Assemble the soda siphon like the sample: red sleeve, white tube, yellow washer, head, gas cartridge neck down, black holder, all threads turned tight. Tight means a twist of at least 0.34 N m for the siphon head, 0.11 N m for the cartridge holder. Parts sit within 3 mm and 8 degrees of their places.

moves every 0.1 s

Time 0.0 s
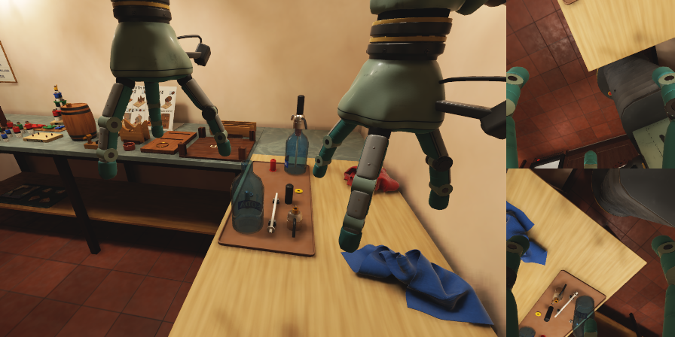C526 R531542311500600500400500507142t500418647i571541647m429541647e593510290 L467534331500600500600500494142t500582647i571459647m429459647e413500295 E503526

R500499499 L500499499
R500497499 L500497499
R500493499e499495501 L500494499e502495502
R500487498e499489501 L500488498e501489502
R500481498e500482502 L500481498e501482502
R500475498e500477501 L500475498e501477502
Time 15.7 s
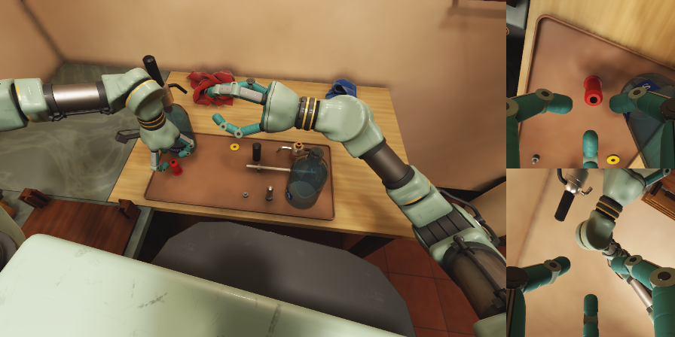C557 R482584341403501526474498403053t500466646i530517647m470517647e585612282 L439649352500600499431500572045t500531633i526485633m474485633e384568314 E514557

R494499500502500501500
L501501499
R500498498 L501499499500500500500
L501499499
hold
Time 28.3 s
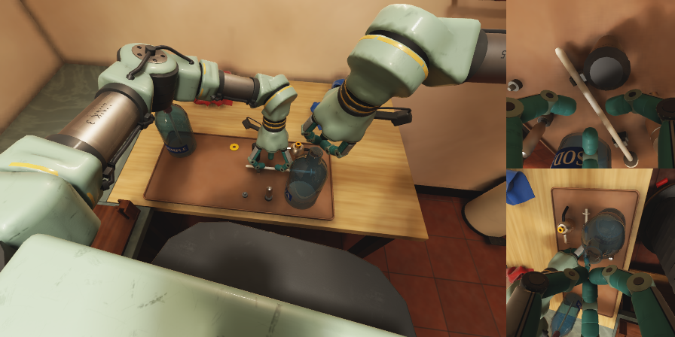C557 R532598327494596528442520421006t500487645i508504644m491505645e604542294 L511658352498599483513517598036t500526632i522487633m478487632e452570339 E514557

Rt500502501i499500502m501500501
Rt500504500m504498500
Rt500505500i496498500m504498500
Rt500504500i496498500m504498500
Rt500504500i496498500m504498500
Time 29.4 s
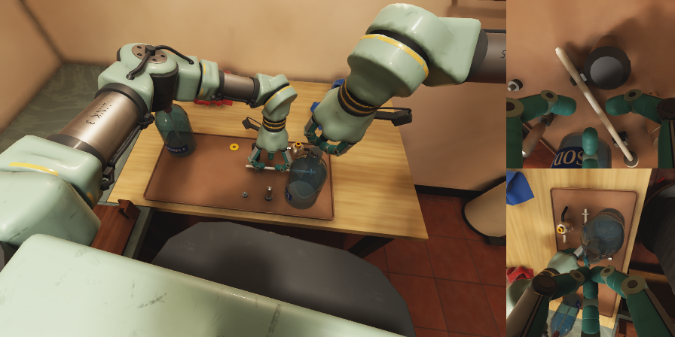C557 R533598327494596528442519421000t500492647i507504647m494504647e604542294 L511658352498599483513517598036t500526632i522487633m478487632e452570339 E514557

R499487499
R501476498
R512475490499500499500
R526482479498501499500
R540498469497501498500
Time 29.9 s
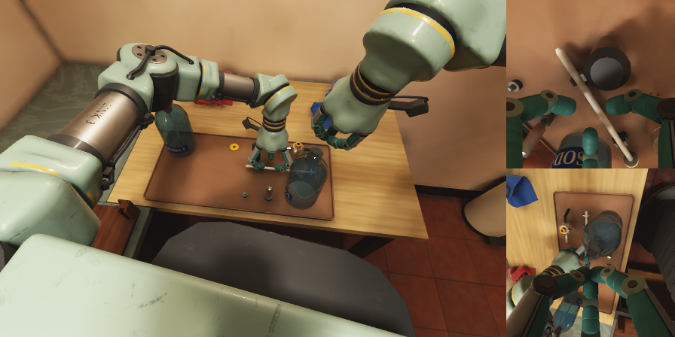C557 R535592325495596527442519421000t500493647i507504647m494504647e607537291 L511658352498599483513517598036t500526632i522487633m478487632e452570339 E514557

R549512463496502497500
R552522461495502496500
R552527461494502496500
R551529462493502495500t500504498
R550531462493502495500
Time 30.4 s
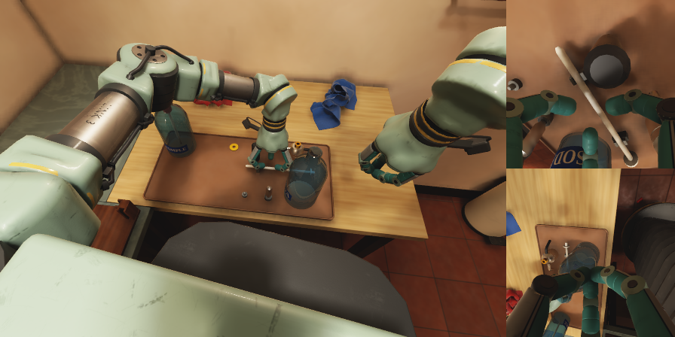C557 R557600309500598520441516421000t500492647i507504647m494504647e623542275 L511658352498599483513517598036t500526632i522487633m478487632e451570339 E514557

R550532462493503495500m506496497
R549532462493503495500
R549533462493503495500i494496497
R549533463493503494500
R549533463493502494500
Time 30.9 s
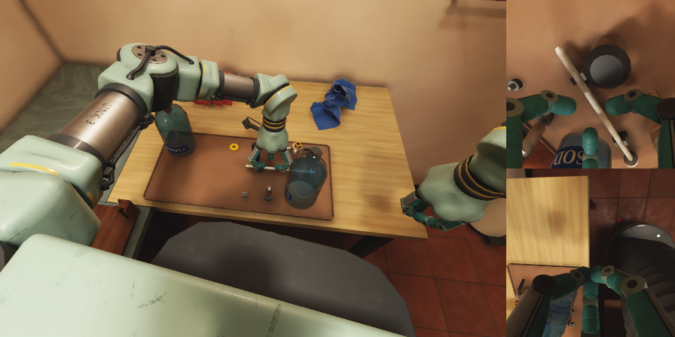C557 R579615293507599510439512422000t500492647i507503648m494503648e635549254 L511658352498599483513517598036t500526632i522487633m478487632e451570339 E514557

R549533463493502494500e516512448
R548533463494502495500e513510447
R548533463495503495500
R548531464495502496500
R546529465496502496500
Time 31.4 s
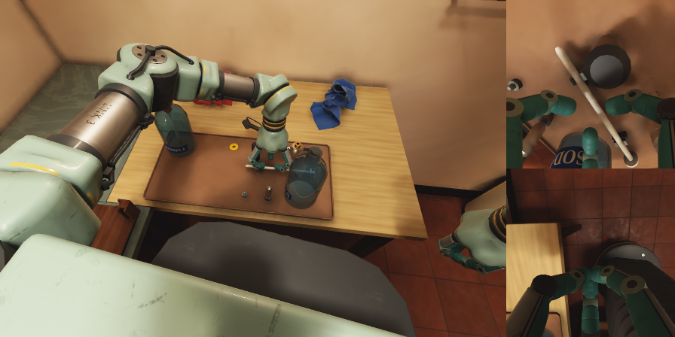C557 R600629277514599501437509423000t500492647i507503648m494503648e641554230 L511658352498599483513517598036t500526632i522487633m478487632e451570339 E514557

R539524470497501497500
R530517477498501498500
R518509486i495496496m505497496
R508503493499500499500
hold
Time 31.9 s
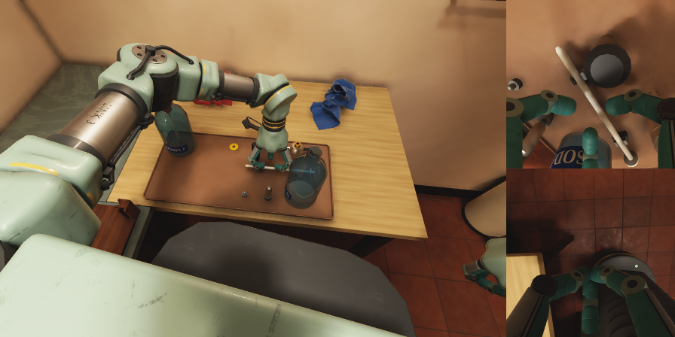C557 R612637268516599497436508424000t500492647i507503647m494503647e641556216 L511657352498599483513517598036t500526632i522487633m478487632e451570339 E514557

hold
hold
hold
Ri495497497
R498498500
R497498500
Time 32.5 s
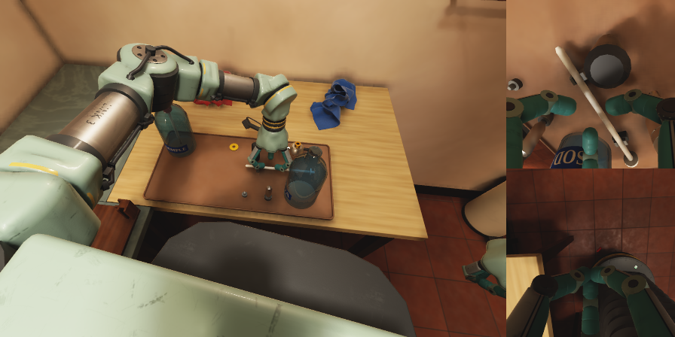C557 R612637268517599497436508423000t500492647i507504647m494504647e641556216 L511658352498599483513517598036t500526632i522487633m478487632e451570339 E514557

Rt500503498
hold
hold
hold
R498510494501505500500t500502499i497498498m503498498 L499489500
R496522488502510501500t500492500i506503500m494504500 L499478502
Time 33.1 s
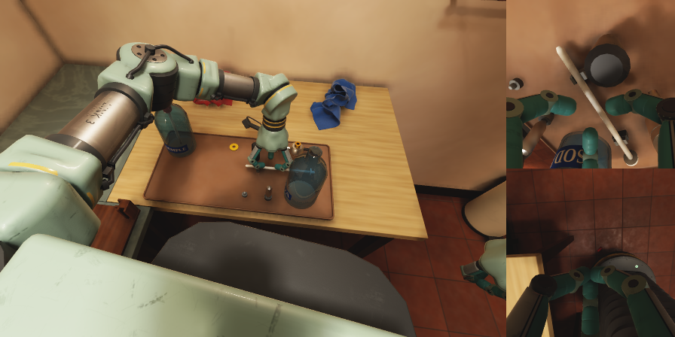C557 R612637268517599497436509424000t500492647i507503647m494503647e641556216 L511657352498599483513517598036t500526632i522487633m478487632e451570339 E514557

R493538480504519502500t500481500i518510500m482510500 L500463505
R492549474506526502500t500482499i521512500m478513500 L500453507501500500500
R490557470507534503500t500483500m483510500 L500445507
R490560469507539504500 L500441506501500500500
R490560469507543505500 L501439504502500500500
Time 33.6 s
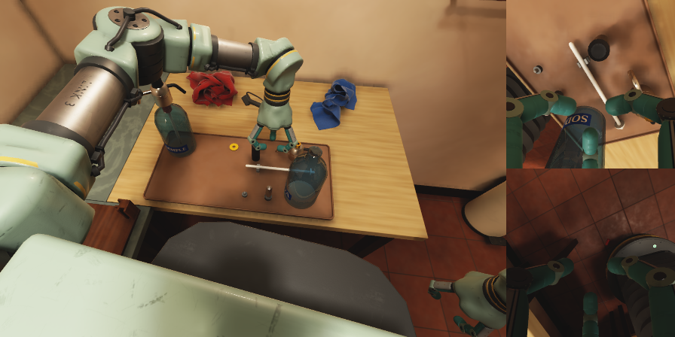C557 R608661257512599499409510460047t500469647i528515647m473516647e640562214 L511636356498599484513516598036t500526632i522487633m478487632e449557341 E514557

R490556471507544506500i501501500e498518505 L501438502
R492545476506538505500e498515506 L502438500502500500500
R493532482504529504500i499500500m501500500 L502438498502500499500
R495520488502519502500t500501500 L503438496502500499500
R496513491501513502500 L503438494502500499500
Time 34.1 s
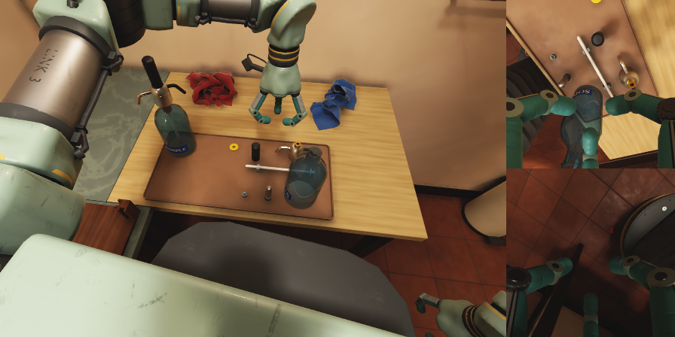C557 R605677249506600501400506504048t500468647i528516647m473516646e639568216 L512613356499599487513513598036t500526632i522487633m478487632e447540340 E514557

R497510494501510501500 L503439491502500500500
R498509494501510501500e499507497 L504439488503500500500
R497510495501510501500e498511491 L505440485
R498510494501510501500e496514486 L505441483503500500500
R498511493501511502500e495515483 L505443480
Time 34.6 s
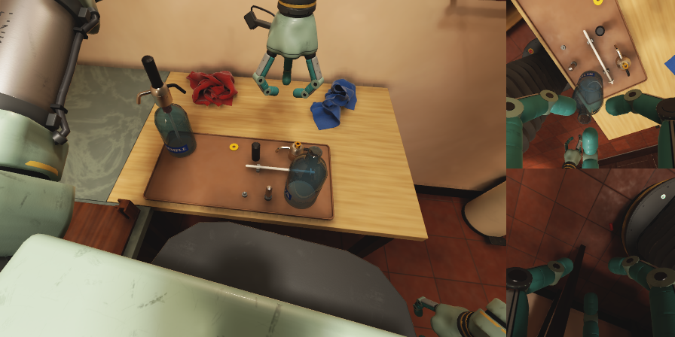C557 R604682247504600502402504520047t500469647i527516647m473516646e639572214 L515585351499600492513508599036t500526632i522487633m478487632e447524337 E514557

R498512492501512502500e494516481 L506445479503500500500
R497515491502514502500e493518481 L505452480
R496518490502517502500e491521479 L504460481502500500500
R496521489502519503500e490521479 L503466483
R495526486501525504500e488524478 L504466483501500499500
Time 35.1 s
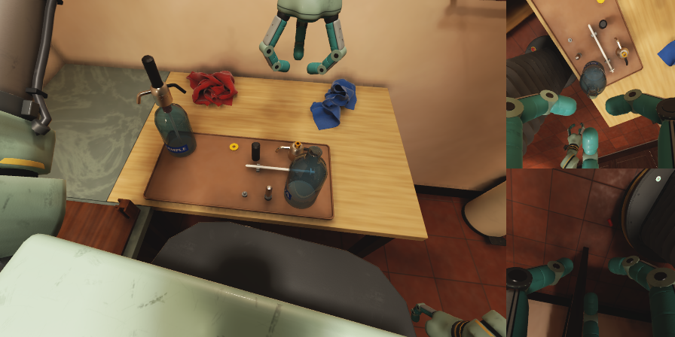C557 R603689244501600503408500539047t500469647i527516647m473516646e635579206 L517568344499600495513505599036t500526632i522487633m478487632e449511332 E514557

R493539480501535505500e482533474 L505459478502500499500
R491551474501544507500e474541465 L506453473
R491559469501549508500e463549456 L507448470503500500500
R491561467500549508500e452553450 L508447468
R491561467499547508500e443554452 L508446469502500500500
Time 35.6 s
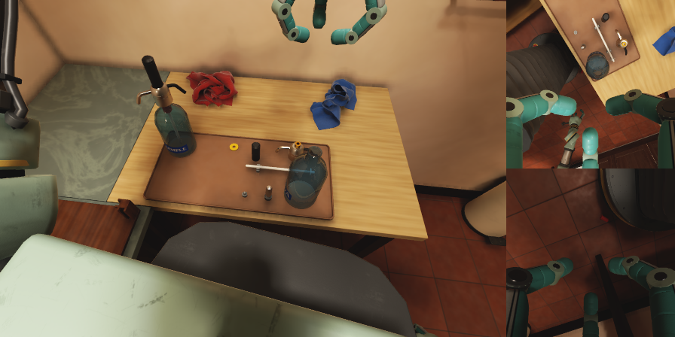C557 R599713233492600506453491588047t500469647i527516647m473516646e623597191 L521547332500600498513502599036t500526632i522487633m478487632e451499324 E514557

R491560468499543507500e437553459 L507447472502500500500
R492558469498538507500e436551470 L506449476
R492554472498532505500e439546481 L504454481
R493544477498523504500e451536492 L503463486
R494531483499515502500 L502473490
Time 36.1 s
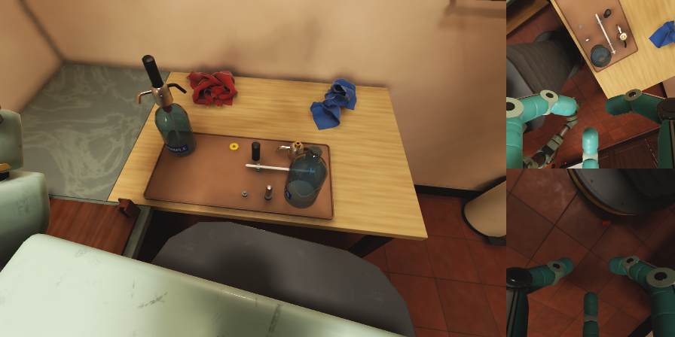C557 R596736222487599508501492600047t500469647i527516647m473516646e598617179 L524528324500600499513501599036t500526632i522487633m478487632e456487314 E514557

R497516491 L500484495
R498506496500503500500
hold
L499499499501500500500
hold
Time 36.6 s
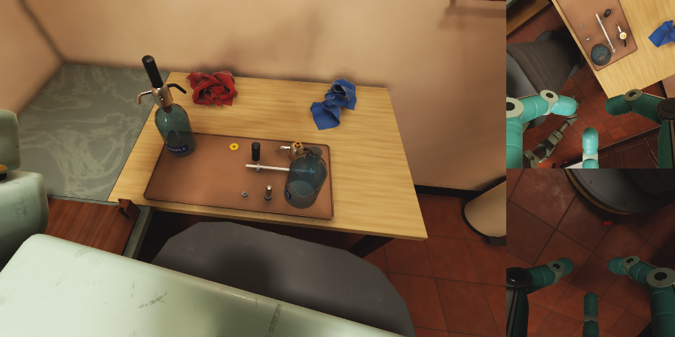C557 R596739220487599509505492600047t500469647i527516647m473516646e594620179 L524525323500600500513500599036t500526632i522487633m478487632e457485311 E514557

hold
hold
L498499499
R500499500 L497499499
L496499500
hold
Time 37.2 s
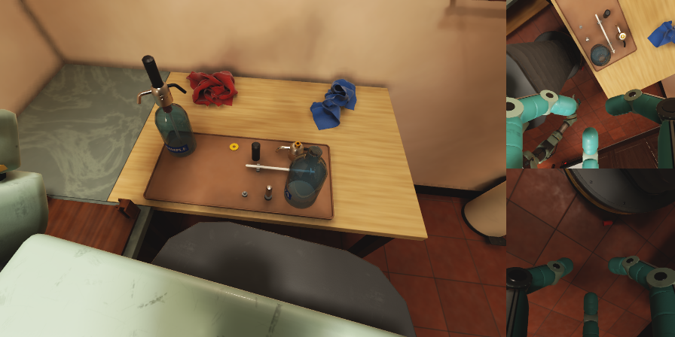C557 R596739220487599509505492600047t500469647i527516647m473516646e594620180 L524525323500600500513500599036t500526632i522487633m478487632e457485311 E514557

hold
hold
hold
B499500502
B497500509
B493500521
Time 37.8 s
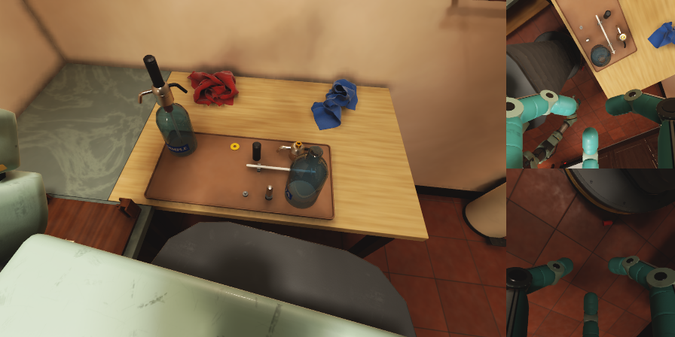C557 R596739220487599509505492600047t500469647i527516647m473516646e594620179 L524525323500600500513500599036t500526632i522487633m478487632e457485311 E514557

B488501535
B483501547
L496498496 B479500557
B477500565
B475500571
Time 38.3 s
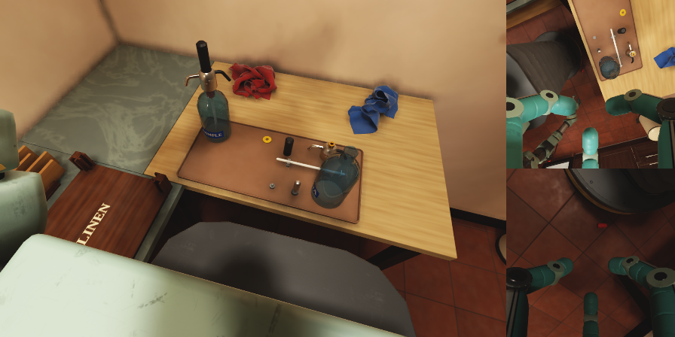C557 R596739220487599509505492600047t500469647i527516647m473516646e594620179 L523525323500600500513500599036t500526632i522487633m478487632e457485311 E514557

B473500575
B472500577
R500499500 B473500577
B474500574
B476500569
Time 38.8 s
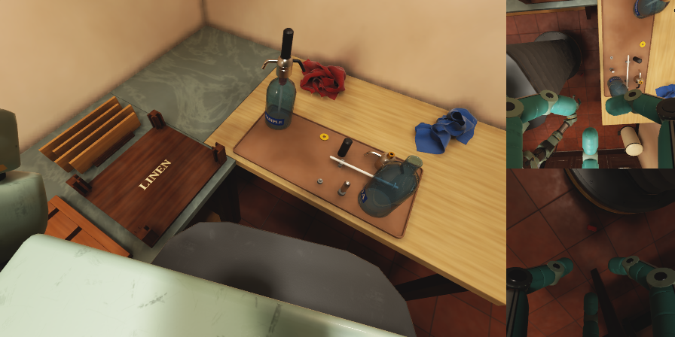C557 R596739221487599509505492600047t500469647i527516647m473516646e594620180 L524525323500600500513500599036t500526632i522487633m478487632e457485311 E514557

B478500562
B481500553
B485500543
B490500531
B494500518
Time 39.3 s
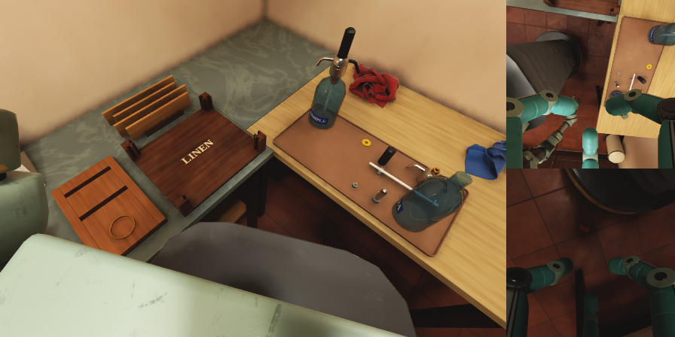C557 R596739221487599509505492600047t500469647i527516647m473516646e595621181 L524525324500600500513500599036t500526632i522487633m478487632e457485311 E514557

hold
hold
hold
hold
hold
